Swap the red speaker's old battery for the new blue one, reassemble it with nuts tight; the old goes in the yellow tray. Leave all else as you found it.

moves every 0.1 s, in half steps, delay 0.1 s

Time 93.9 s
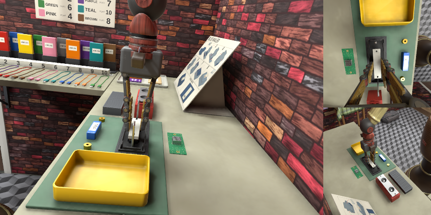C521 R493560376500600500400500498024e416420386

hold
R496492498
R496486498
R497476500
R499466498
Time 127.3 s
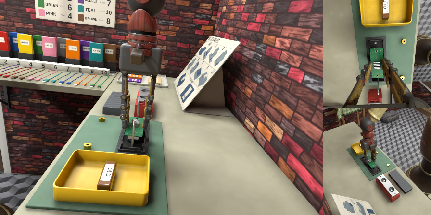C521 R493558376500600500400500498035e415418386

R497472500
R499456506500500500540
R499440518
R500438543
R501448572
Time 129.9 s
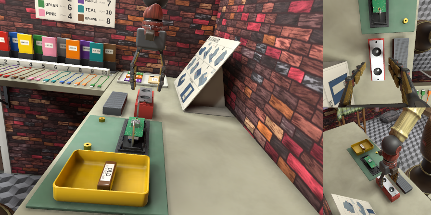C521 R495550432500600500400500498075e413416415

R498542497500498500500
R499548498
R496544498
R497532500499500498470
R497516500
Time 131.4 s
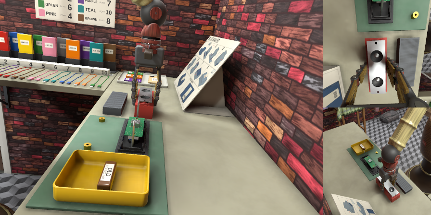C521 R495563432500600500400500497057e418424416

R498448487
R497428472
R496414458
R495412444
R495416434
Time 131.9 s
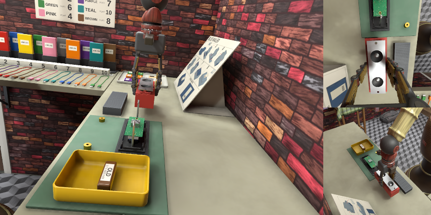C521 R495551427501600500400501497057e413415413

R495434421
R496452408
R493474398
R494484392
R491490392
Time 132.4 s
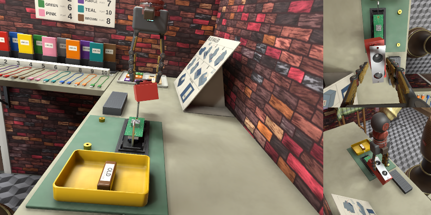C521 R495537406501600501400501497059e408407402

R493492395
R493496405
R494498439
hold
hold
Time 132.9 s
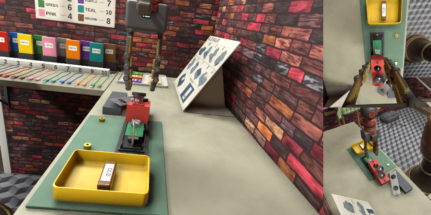C521 R493536382500600501400500497045e407406390

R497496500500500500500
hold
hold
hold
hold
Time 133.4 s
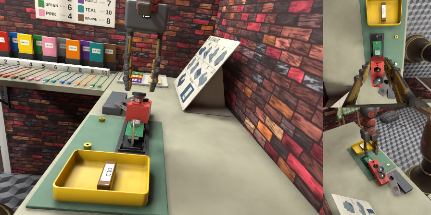C521 R493536382500600501400500497045e407406390

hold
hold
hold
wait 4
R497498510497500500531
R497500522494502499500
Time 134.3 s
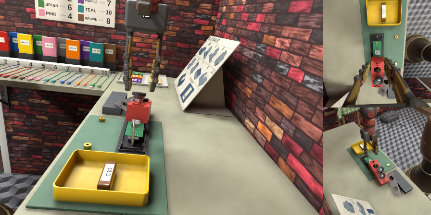C521 R493536382500600501400500497045e407406390

R496502545490502500500
R498504564484504499500
R498506584480504500500
R499510591477506500500
R498516584479506498500
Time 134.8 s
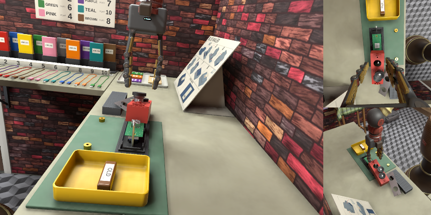C521 R493537395500599490400500500061e408407400

R498524567482504499500
R496526538
R498520514
R497510500
hold
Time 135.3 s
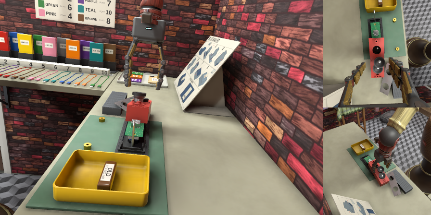C521 R494543409500597477400500503076e411412411

hold
hold
hold
hold
R499512496
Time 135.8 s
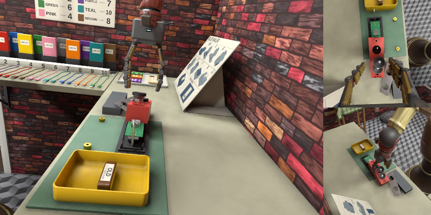C521 R494544409500598478400501502076e411412411

R500530493498502501500
R499548488
R498554487
R496550485
R496538488500500497469
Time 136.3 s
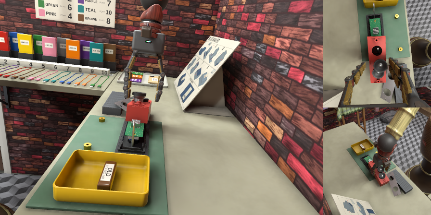C521 R494553407499597477400500503076e415418411

R497518492
R496506498
R497498500500500500500
hold
hold
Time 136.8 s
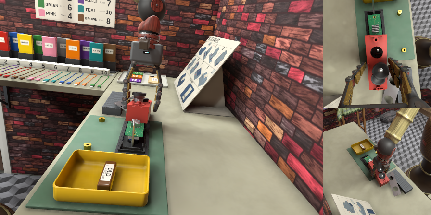C521 R494559406500597477400500503071e416421411

hold
hold
hold
hold
hold
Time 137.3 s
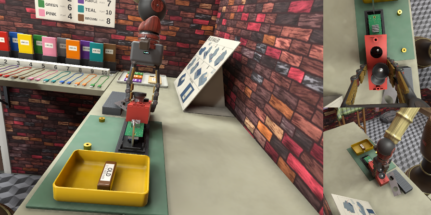C521 R494559406499597477400500503057e417421411

hold
hold
hold
hold
hold
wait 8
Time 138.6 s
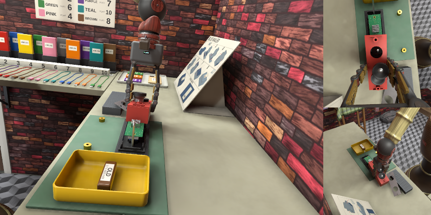C521 R494559406499597477400500503057e417421411

R497490500
R497480500
R499466498507498500500
R499454498517496500500
R499444498524494499500
R497440500527494500500
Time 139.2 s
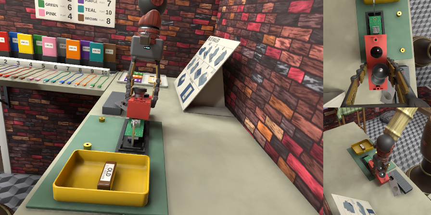C521 R494554406500598482400500502057e414417409

R500436500524494499500
R499436496518494501500
R497446472511496502500
R496458445
R495476421
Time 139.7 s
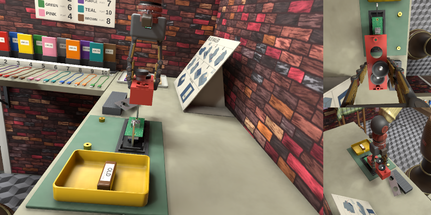C521 R494540404500600499400500497057e409408401

R495488411
R496494408
R496498415
R496504435
R495512456
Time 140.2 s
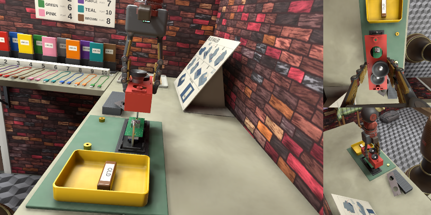C521 R493538383500600501400500497057e408407390

R494510479
R495504494
hold
hold
hold
